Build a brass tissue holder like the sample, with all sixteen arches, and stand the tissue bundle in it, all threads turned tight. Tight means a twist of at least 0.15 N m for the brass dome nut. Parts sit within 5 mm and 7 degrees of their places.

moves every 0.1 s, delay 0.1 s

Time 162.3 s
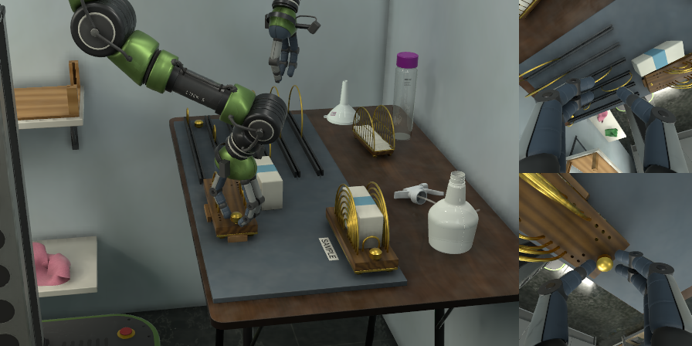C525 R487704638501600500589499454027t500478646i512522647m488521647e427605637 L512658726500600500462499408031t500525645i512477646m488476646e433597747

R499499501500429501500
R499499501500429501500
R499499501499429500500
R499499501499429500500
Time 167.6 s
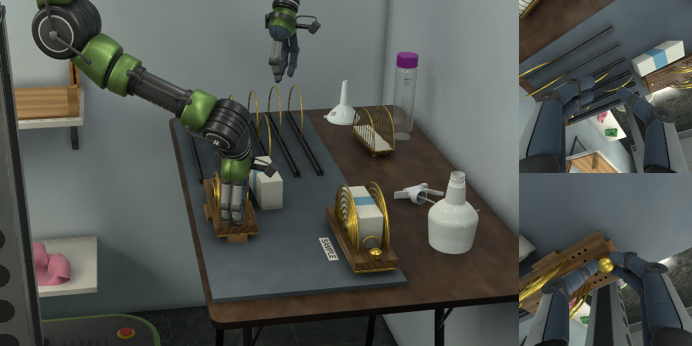C525 R488704639499600499464499407013t500483644i512514645m488513645e409607639 L512658726500600499462499408031t500525645i512477646m488476646e433597747

R499497499500564498500
R499497499500557498500
R500497499500548498500
R500497499500541498500
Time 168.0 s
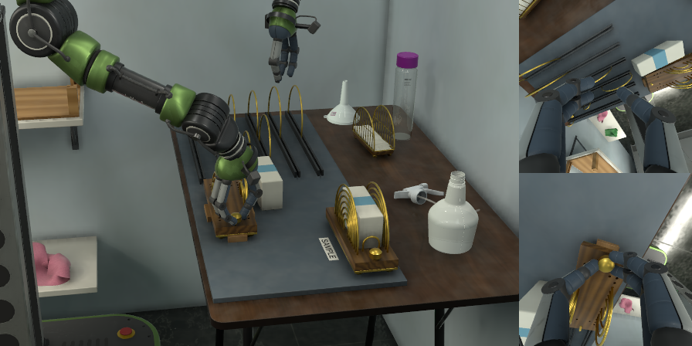C525 R487704638498600500413498451013t500483644i512513645m488513645e398607641 L512658726500600500462499408031t500525645i512477646m488476646e433597747

R500497499500531498500
hold
R500497500499509498500
hold
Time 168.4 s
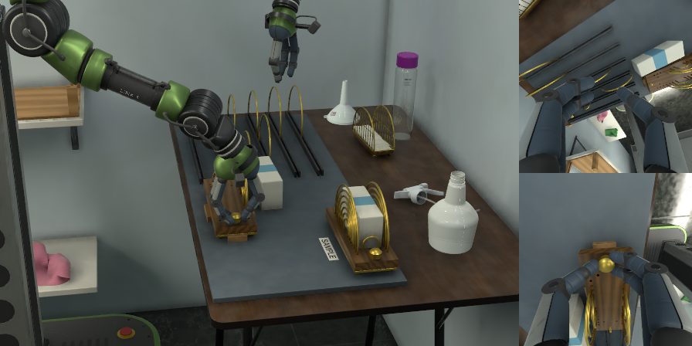C525 R487704638499600500402499482013t500484644i512514645m488513645e395606641 L512658726500600500462499408031t500525645i512477646m488476646e433597747

hold
hold
R500497499500500499500
hold
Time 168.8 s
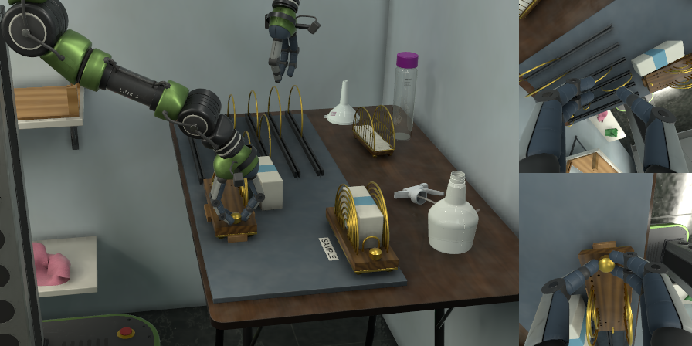C525 R487704638499600500401499483013t500484644i512514645m488514645e395606641 L512658726500600500462499408031t500525645i512477646m488476646e433597747

hold
hold
R499498500500490500500t500511496i500495498m500493498
R499498500500478500500t500504499i500498499m500498499
